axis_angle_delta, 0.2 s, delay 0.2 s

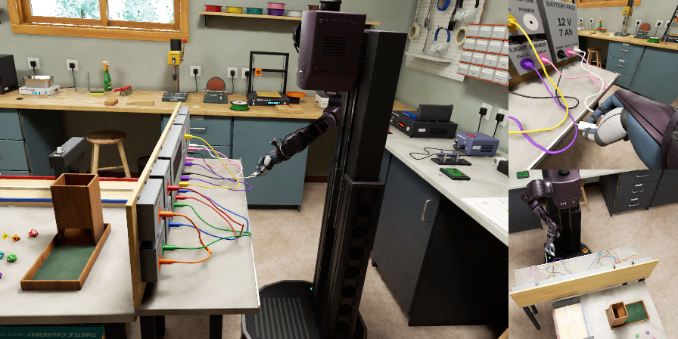R 214 -155 58, 54 24 -81, 29 -95 -9, 2, tips 13 29 105, 14 50 106, 6 37 55, -9 36 48, -18 34 44. Base. Camera 351 1173 611, -8 -92 -38, -100 7 6

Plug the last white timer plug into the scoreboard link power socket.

position: 0.0 0.0 4.6; gripper: 0.0; thumb: 0.2 0.9 -0.2; index: 0.1 -0.9 -0.3; middle: 0.0 0.0 0.0; ring: 0.0 0.0 0.0; little: 0.1 -0.1 0.0
base: 0.0 0.0 0.0
